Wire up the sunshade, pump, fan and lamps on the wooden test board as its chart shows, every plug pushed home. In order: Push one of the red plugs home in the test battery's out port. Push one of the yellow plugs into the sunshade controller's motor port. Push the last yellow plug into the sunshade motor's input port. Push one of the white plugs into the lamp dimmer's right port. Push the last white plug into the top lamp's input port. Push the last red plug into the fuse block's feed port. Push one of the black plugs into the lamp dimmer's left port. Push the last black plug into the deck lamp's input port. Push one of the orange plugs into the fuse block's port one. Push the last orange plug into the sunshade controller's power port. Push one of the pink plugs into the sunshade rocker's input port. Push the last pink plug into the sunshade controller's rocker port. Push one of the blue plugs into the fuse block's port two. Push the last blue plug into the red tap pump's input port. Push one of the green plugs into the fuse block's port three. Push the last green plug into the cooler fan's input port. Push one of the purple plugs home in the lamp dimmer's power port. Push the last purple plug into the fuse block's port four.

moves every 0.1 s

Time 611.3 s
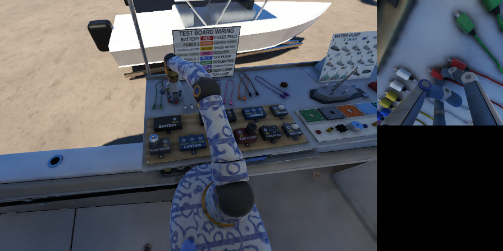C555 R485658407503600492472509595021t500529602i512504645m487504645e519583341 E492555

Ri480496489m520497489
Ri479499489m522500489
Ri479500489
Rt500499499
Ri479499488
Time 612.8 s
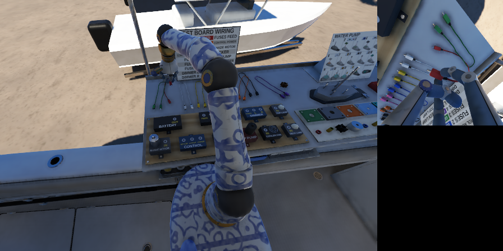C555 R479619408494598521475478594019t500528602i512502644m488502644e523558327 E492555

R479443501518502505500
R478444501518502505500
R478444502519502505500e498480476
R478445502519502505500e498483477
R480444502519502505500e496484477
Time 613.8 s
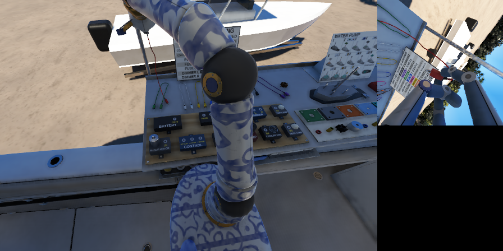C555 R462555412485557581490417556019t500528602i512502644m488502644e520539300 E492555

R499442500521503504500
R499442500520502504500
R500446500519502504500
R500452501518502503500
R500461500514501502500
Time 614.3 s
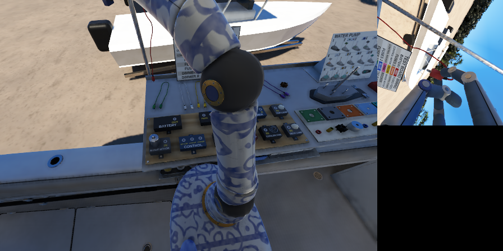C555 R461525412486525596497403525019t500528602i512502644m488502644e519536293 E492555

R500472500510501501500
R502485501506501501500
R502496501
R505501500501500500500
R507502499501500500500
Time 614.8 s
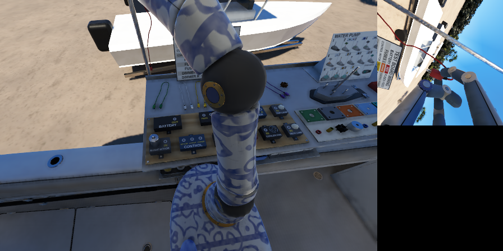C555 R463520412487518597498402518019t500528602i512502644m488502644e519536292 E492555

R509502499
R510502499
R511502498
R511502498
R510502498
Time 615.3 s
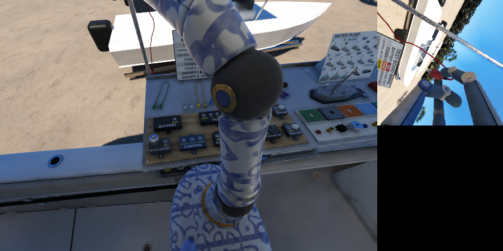C555 R468521411487517598498402517019t500528602i512502644m488502644e523534288 E492555

R510502499
R509501498
R507502499
R506501499
R504502499499500500500
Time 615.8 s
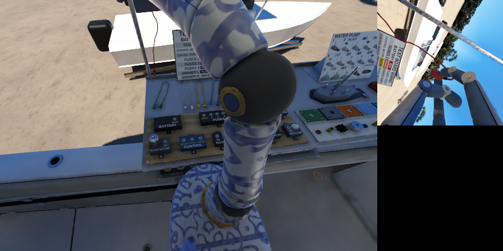C555 R472522410487518598498402518019t500528602i512502644m488502644e525533285 E492555

R502511498496500499500
R501522497493500499500
R501533496489500498500
R501540494486500498500
R502546492484500498500
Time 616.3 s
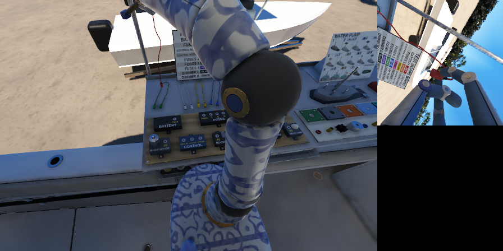C555 R473539408487535593496406535019t500528602i512502644m488502644e526532284 E492555

R503549489482500497500
R503548485481500497500
R504547482479500497500
R506545478478500497500
R506543475477500496500
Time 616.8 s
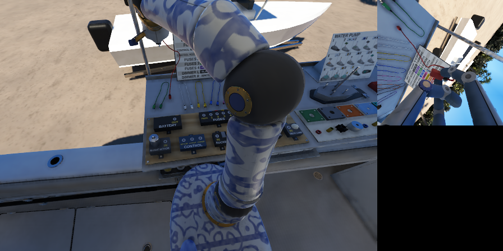C555 R475566398490567574492425566019t500528602i512502644m488502644e527532284 E492555

R506542472476500496500
R506541472476500497500
R507539474478500497500
R507534477480500497500
R504521486487500498500
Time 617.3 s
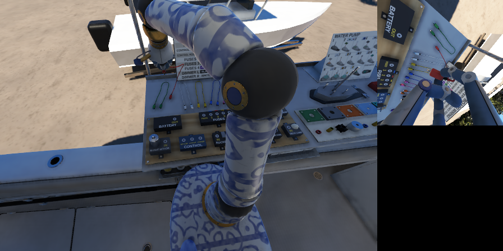C555 R478587383494590543489456589019t500528602i512502644m488502644e527533287 E492555

hold
hold
hold
hold
hold
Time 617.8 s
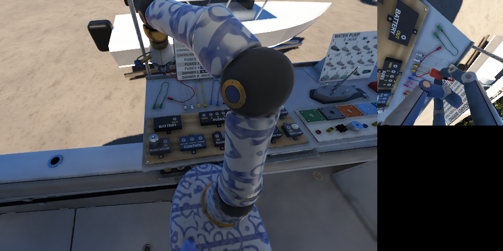C555 R478587383494591541488458590019t500528602i512502644m488502644e527534289 E492555

hold
hold
R502511495503505500500
R505524490505510500500
R507534485508514500500
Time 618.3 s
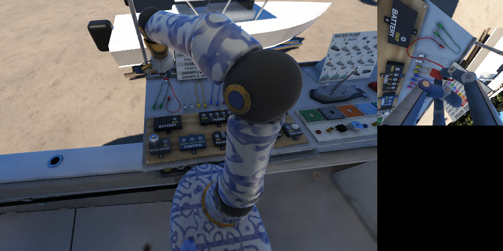C555 R480594380499588547497453588019t500528602i512502644m488502644e527533285 E492555

R509541484510517499500
R509547481511519499500
R509551481512520498500
R509553482514518497500
R508553485515515496500e483507520
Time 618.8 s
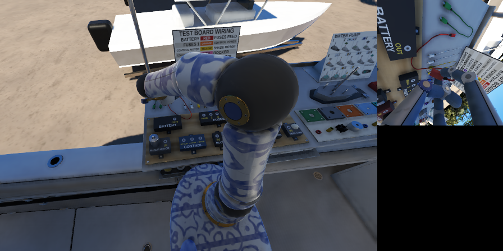C555 R485621371520575563523434572019t500528602i512502644m488502644e524532282 E492555

R506549489515510495500
R504544493515506495500
R502535495513504495500
R501526497511502496500
R500514498
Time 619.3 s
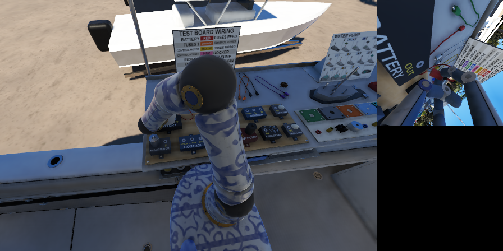C555 R487640368532557576522418552019t500528602i512502644m488502644e511539295 E492555

R500504499
R501500500
hold
hold
hold
R499503498
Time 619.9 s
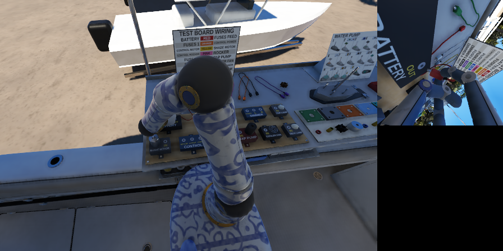C555 R487640368532556576522417552019t500528601i512502644m488502644e510540296 E492555

R497507497
R497509498
R499508499
R500504498
R499501496
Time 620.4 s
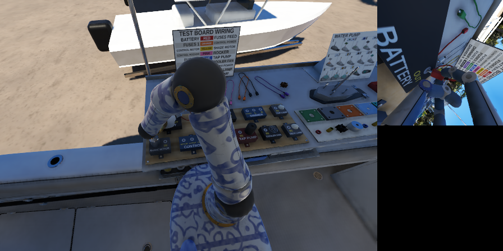C555 R486644367532556576522417552019t500528602i513504644m489504644e507542298 E492555

R497500493
R496499491
R496499490496500502500
R496499490491500504500
R499499494485500505500
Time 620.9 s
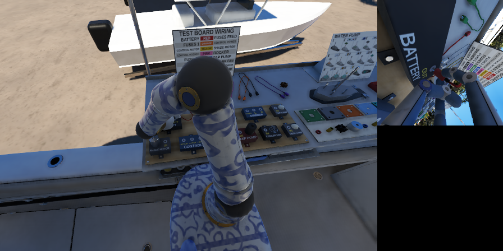C555 R484643363530564571525423559020t500528602i512505644m489506645e509540295 E492555

R500499499481500507500
R500498502479500508500
R500498502480500508500
R499499501488500506500
hold
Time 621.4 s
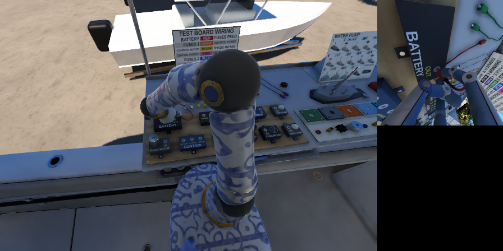C555 R484643363521584550533446578020t500528602i513504644m489507645e518537293 E492555

R500500500
hold
hold
hold
R502502500
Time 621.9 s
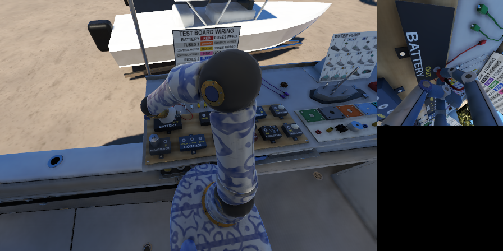C555 R484643363520584549533446578019t500528602i512502643m489507645e519536293 E492555

R502504500
R502505500
R502506501
R502507501
R502508500
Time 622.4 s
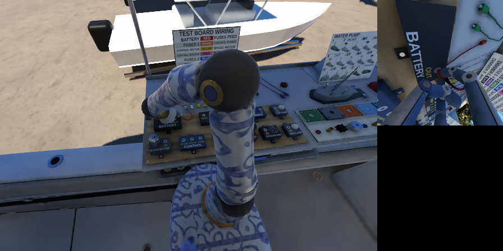C555 R484644363520584550533446578020t500528602i513503643m490508644e518537294 E492555

R502509500
R502509501
R502510502
R502511502
hold
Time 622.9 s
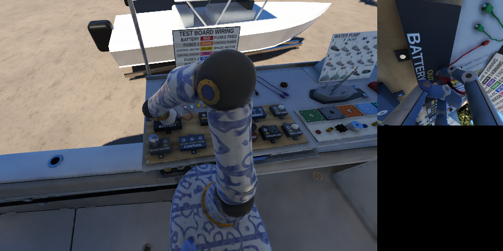C555 R484647363520584550533446578020t500528602i512500642m491510644e518537295 E492555

hold
hold
R501504501
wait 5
Rt500500499i508505499m492505499
hold
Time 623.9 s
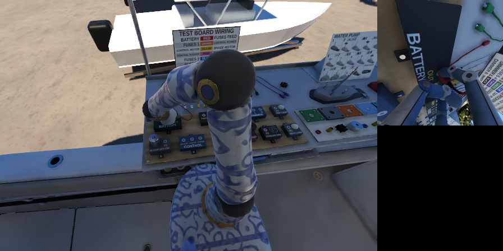C555 R485647363520584550533446578023t500528601i514501641m489512643e517537296 E492555

Rt500501500i508505498m492504498
Rt500500502i510506500m492503500
Ri502504503m498498502
Rt500500501i497503504m501496503
Ri493501502m503495502
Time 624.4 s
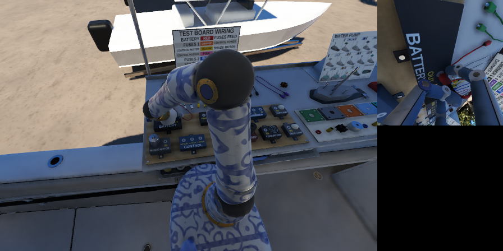C555 R485648363521584549533446578034t500528602i522508643m481514644e517538296 E492555

Ri495501503m502496502
hold
hold
hold
hold
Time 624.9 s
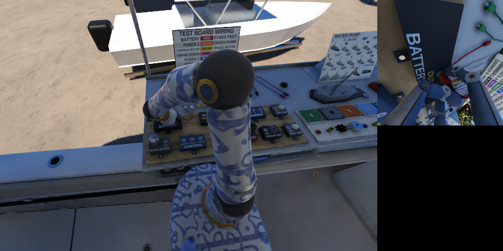C555 R485648363521584549533446578029t500528603i517509646m483510646e517538296 E492555

R500492500
R500484501
R500481501
R500484500
R500490500
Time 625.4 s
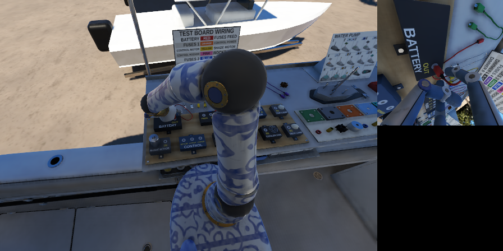C555 R485640363520584549533446578029t500529602i517509646m483510646e520536292 E492555

hold
hold
hold
Ri491495501m508495501
hold
Ri491495500m509495500
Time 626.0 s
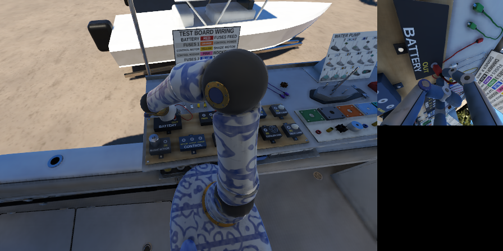C555 R485640363521584549533447578019t500529602i511506648m489506648e520535292 E492555

hold
Ri495498498m505497498
Ri492497496m508496497
Ri490496495m510495496
Ri488496493m512495494
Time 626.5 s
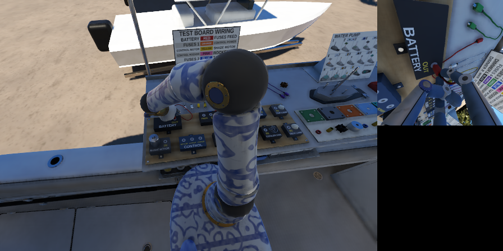C555 R485640363521584549533446578016t500528602i510504648m491504648e520535292 E492555

Ri486496492m514495493
Ri483497491m515496492
hold
hold
R501502501
R502503501
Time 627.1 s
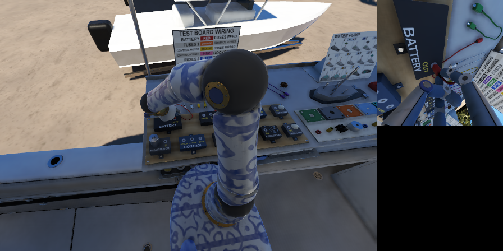C555 R485640363520584550533446578015t500528603i510503647m492503647e520535292 E492555

R502504501
R501505500t500500498i496501499m502501499
R501506500i494501499m503502499
R501507500t500500499i492500497m504502498
R501507500t500500501i490496496m507499497
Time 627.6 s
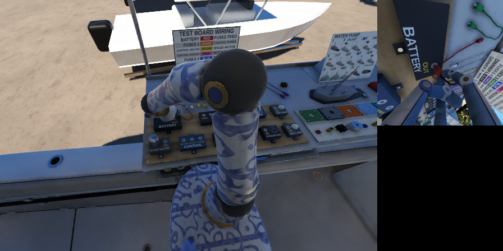C555 R485640363520584550533446578019t500528601i509508648m490507648e520536292 E492555

R501507500i489491494m509494495
R501507501i488486493m512490494
R501508501
hold
hold
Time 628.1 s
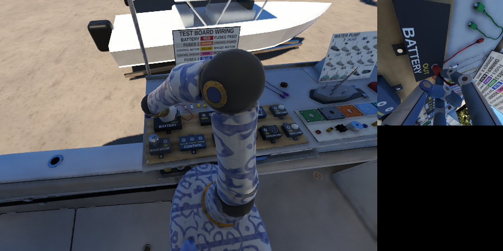C555 R485641364520584550533446577016t500528602i509505648m491504647e519536293 E492555

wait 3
Ri509505500m491505500
Rm492505499
Ri508505499m491504499
Ri512504501m492504500
Ri513503502m498501501
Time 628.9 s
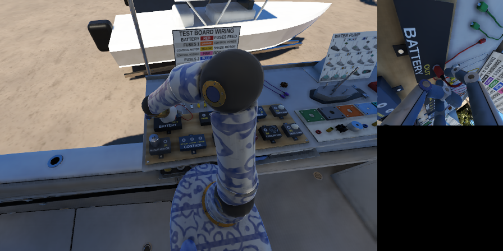C555 R485643363521584550533446578029t500529602i517510646m482508646e519536293 E492555

Ri507501503m501499502
Ri498499501m503499501
Ri493498499
Rm501501499
hold
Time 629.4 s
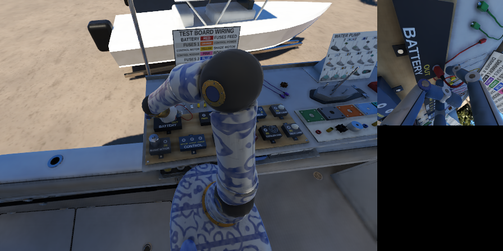C555 R485643363521584549533447578030t500529602i519510648m483508648e519536293 E492555

Ri498500499
hold
R500498499
R499487497499500500500
R499473495496500501500
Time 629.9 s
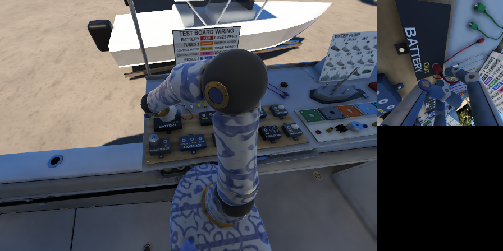C555 R485641363520585549533447578028t500529602i517510647m484509647e520536291 E492555

R503462500487500504500
R508458509477498508500
R518464524472495510500
R529474537472492510500
R536485546477490508500
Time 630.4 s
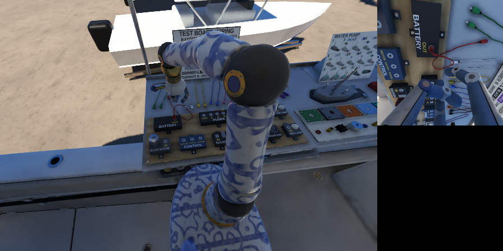C555 R494621372504599510530489595028t500529602i516510647m484509647e529536295 E492555

R540494550483489506500e520528556
R541500550486489504500
R541506549486489502500
R537520545487488501500
R532534539489488501500
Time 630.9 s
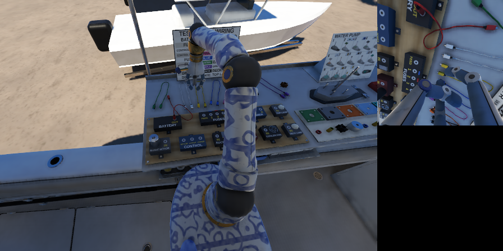C555 R515625396498599484509516598028t500528602i516510647m484509647e537556325 E492555

R524543528491489500500
R515546518494491499500
R508540510496493499500
R505530506498495500500
R503517503
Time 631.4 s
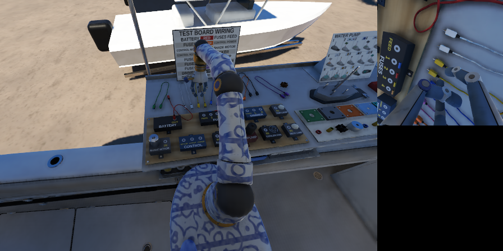C555 R521645403501597474496526596028t500529602i516510647m484509647e536577340 E492555

hold
R500500500500500499500
hold
R500500500
hold
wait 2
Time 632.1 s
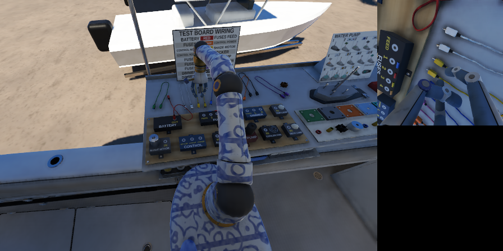C555 R521645403502597474496526596028t500529602i516510647m484509647e536578340 E492555

R500513495497500500500
R500525491495500501500
R500526491494500500500
R500520493495500500500
R499512496
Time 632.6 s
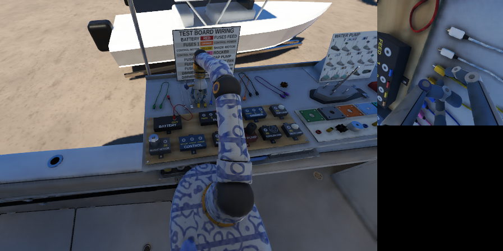C555 R521655400501594467496534594028t500529602i516510647m484509647e537583342 E492555

R500504498
hold
hold
hold
R500501500
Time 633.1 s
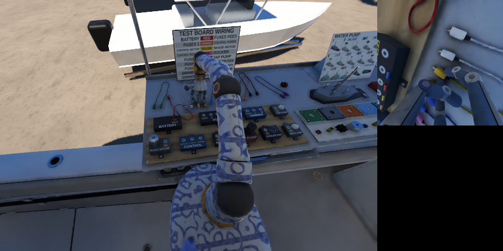C555 R521657399501594466496534594028t500528602i516510647m484509647e537583342 E492555

R500503500
R500503500
R500503500
R500503500
R500500500
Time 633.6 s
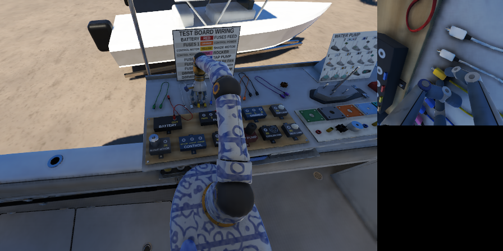C555 R521658399501594466496534594028t500529602i516510647m484509646e537583343 E492555

Rm499501500
Rm499502500
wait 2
Rm500501501
hold
R501499500m500500502
R501499500
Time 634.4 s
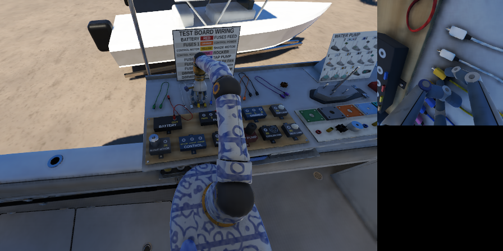C555 R521658399501594466496534594028t500528602i516510647m484510647e537583343 E492555

R501499500499500499500
Rm499500500
R500500500500500500500m500500499
R500500500m500500498
Ri499499500m500500499
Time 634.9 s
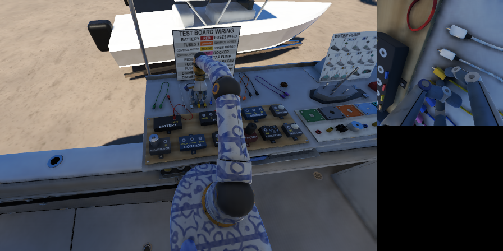C555 R521657399502594466496534594028t500529602i516510647m484509647e536584343 E492555

Ri485491493m515491493
Ri483490490m517490490
Ri483490489m517490489
Ri481494489m518494489
Ri481497490m518497490
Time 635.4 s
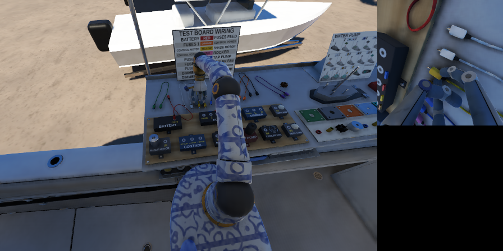C555 R521657399502594466496534594019t500528602i512501643m488501643e536584343 E492555

Ri482499491m518498491
Rt500500499
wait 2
R500488493504503500500
R500474485509507500500
R500461476514510500500
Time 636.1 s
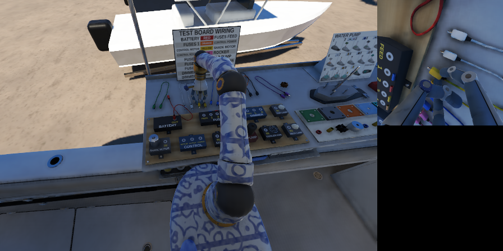C555 R521653397500596472501528596019t500529601i512501643m488501643e539573337 E492555

R500454471517513500500
R499450467519515499500
R496449464520516497500
R489455461520519495500
R481464458520523493500
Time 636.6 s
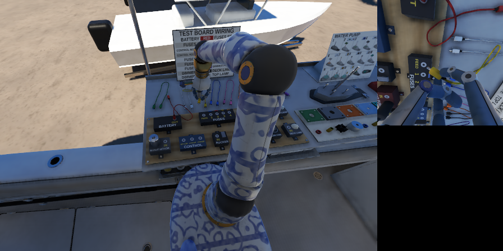C555 R519628380503600509530491595019t500528601i512501643m488501643e538538301 E492555

R474477457518525492500
R468488456516527491500
R466500457514528489500
R467509456514528487500
R475519455514527484500
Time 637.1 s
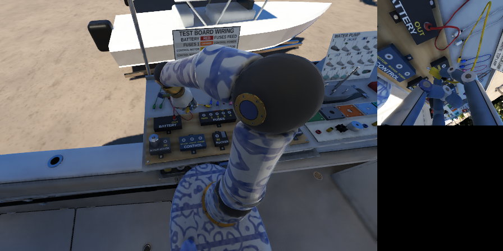C555 R503623357532589531564455562019t500529601i512501643m488501643e528531280 E492555

R483526454514524481500
R492531459513520481500
R500532464511516483500e465520536
R503527471507511486500
R504520479505508489500
